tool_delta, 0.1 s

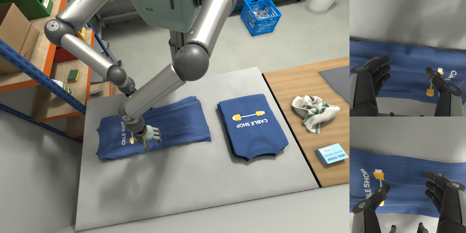R -273 798 432, 1 100 0, 93 -1 37, 79, tips 0 -49 145, 23 47 147, 0 47 147, -23 47 147. L -218 808 251, 1 100 1, -97 1 -23, 78, tips 0 49 145, 23 -47 147, 0 -47 147, -23 -47 147. Base. Camera 1709, -9 90 42, 99 10 0

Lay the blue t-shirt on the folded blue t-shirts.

R500516513500500509501t500500500i500500500m500500500r500500500 L500501513500500506501t500500500i500500500m500500500r500500500
